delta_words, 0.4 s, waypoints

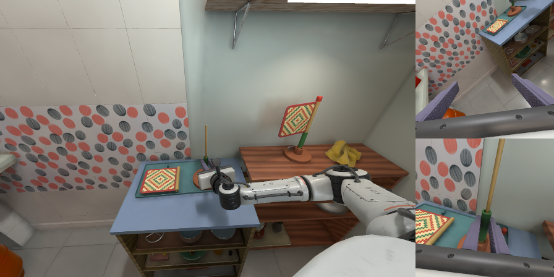R -9 457 515, -28 31 91, 96 -1 30, 19. L -563 330 -107, 12 57 81, 87 33 -37, 128. Head -32 33. Camera 1231, 0 54 84, 100 0 0

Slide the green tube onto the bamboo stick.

R right 0 tipaway 0 open 24 L tipaway 0
